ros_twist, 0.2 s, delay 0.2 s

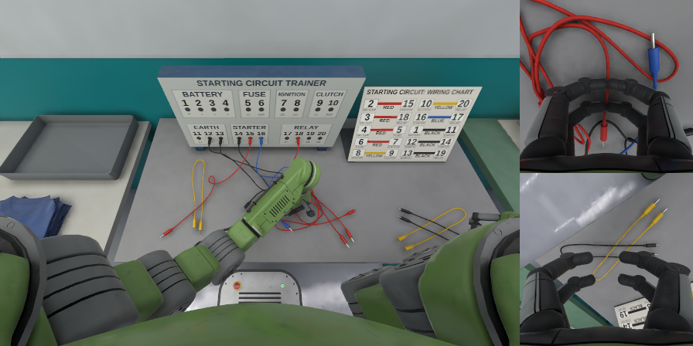R 245 -642 975, 6 -3 -100, 48 88 0, 33, tips 19 -24 131, 18 24 131, -18 24 131, -18 -24 131. L 388 -128 825, -2 -2 -100, -44 90 -1, 0, tips 19 7 132, 18 -5 132, -18 -6 130, -18 7 130. Base. Head 0 60. Camera 99 -3 1592, 50 0 -87, 0 -100 0

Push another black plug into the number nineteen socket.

right_twist: {linear: {x: 0.000, y: 0.000, z: 0.000}, angular: {x: 0.00, y: 0.00, z: 0.00}}
right_gripper: {position: 0.032}
right_thumb: {thumb_x: 0.000, thumb_y: 0.000, thumb_z: 0.000}
right_index: {index_x: 0.000, index_y: 0.000, index_z: 0.000}
right_middle: {middle_x: 0.000, middle_y: 0.000, middle_z: 0.000}
right_ring: {ring_x: 0.000, ring_y: 0.000, ring_z: 0.000}
left_twist: {linear: {x: -0.016, y: -0.009, z: -0.009}, angular: {x: -0.03, y: -0.02, z: 0.05}}
left_gripper: {position: 0.000}
left_thumb: {thumb_x: 0.001, thumb_y: 0.068, thumb_z: 0.042}
left_index: {index_x: 0.000, index_y: -0.089, index_z: 0.072}
left_middle: {middle_x: 0.000, middle_y: -0.085, middle_z: 0.068}
left_ring: {ring_x: 0.000, ring_y: 0.084, ring_z: 0.062}
cmd_vel: {linear: {x: 0.000, y: 0.000}, angular: {z: 0.00}}
head: {pan: 0.00, tilt: 0.00}
